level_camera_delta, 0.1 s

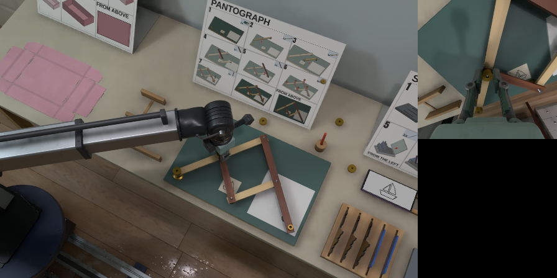R -22 1173 467, 0 100 0, 57 0 -82, 22. Base. Camera 1239, -5 92 40, 100 5 0

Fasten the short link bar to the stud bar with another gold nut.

R500500500500500500518 B500500500
